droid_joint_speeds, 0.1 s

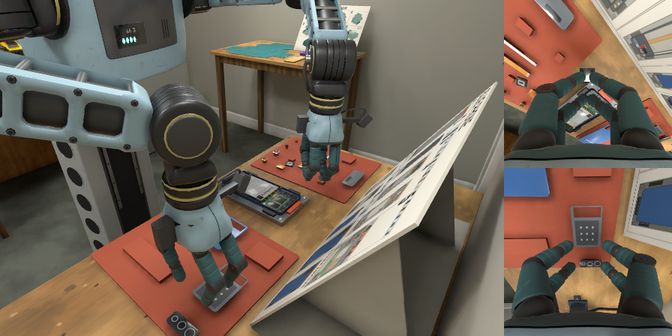R joints 97 63 -116 112 -95 70 -118, 427 -274 64, 0 0 -100, 97 -23 0, 39, tips 19 -28 131, 19 27 131, -19 27 131, -19 -28 131. L joints 96 17 -115 84 -80 67 8, 483 42 67, -2 -2 -100, 55 -83 0, 4, tips 19 9 131, 19 -11 132, -19 -6 130, -19 6 130. Torso joints 679. Base. Camera 625 -497 405, -41 76 -51, 88 47 -2

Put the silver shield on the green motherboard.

[0.00, 0.00, 0.00, 0.00, 0.00, 0.00, 0.00, 0.66, 0.000, 0.000, 0.000, 0.000, 0.000, 0.000, 0.000, 0.000, 0.000, 0.000, 0.000, 0.000, -0.03, -0.20, 0.05, 0.34, -0.20, 0.02, -1.02, 1.00, 0.000, 0.000, 0.000, 0.000, 0.000, 0.000, 0.000, 0.000, 0.000, 0.000, 0.000, 0.000, 0.000, 0.000, 0.000, 0.00]
